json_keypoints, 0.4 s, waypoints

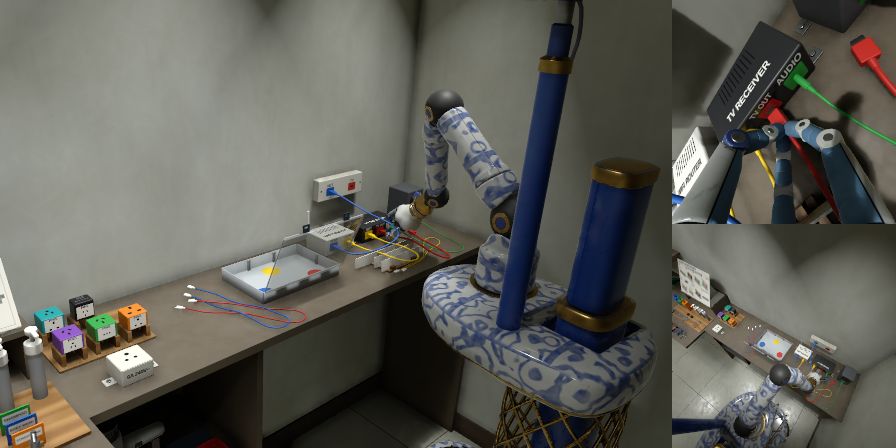R 599 -159 840, 71 -3 -70, -69 -20 -69, 0, tips 0 -7 146, 8 4 147, -7 3 149. Base. Camera -652 1164 1556, 70 -61 -36, -64 -77 5
{"arm": {"points": [513.4, -155.7, 924.5, 605.7, -157.0, 847.2, 591.9, -161.1, 833.4], "thumb": [0.0, -6.8, 145.6], "index": [8.4, 3.6, 146.7], "middle": [-7.0, 3.2, 148.6]}, "base": [0.0, 0.0, 0.000]}

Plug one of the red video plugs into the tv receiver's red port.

{"arm": {"points": [516.0, -155.8, 925.0, 608.6, -157.0, 848.0, 594.4, -161.2, 833.7], "thumb": [0.0, -2.5, 143.6], "index": [-0.7, -0.2, 141.7], "middle": [6.0, -3.6, 141.6]}, "base": [0.0, 0.1, 0.000]}
